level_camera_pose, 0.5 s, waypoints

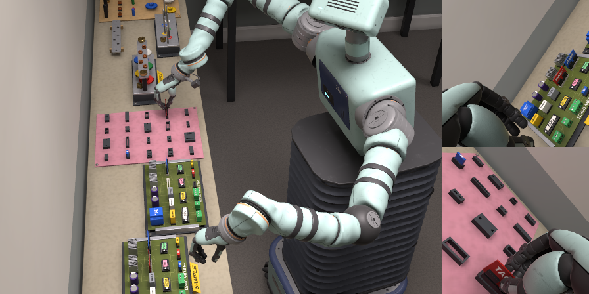R -179 1313 1662, 0 100 0, -99 0 -12, 0, tips 13 34 104, 20 47 105, 5 47 105. L -25 1136 892, 0 100 0, 99 0 -14, 10, tips 13 -28 105, 18 -51 105, 4 -51 106. Base. Camera 2160, 0 67 74, 100 0 0
R455828666500600500401500488000t500500500i500500500m500500500 L494784473500600500599500486010t500500500i500500500m500500500 B500500500

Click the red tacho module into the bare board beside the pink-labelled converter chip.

R455820665t502513495i499494498m500494498 Li500500501
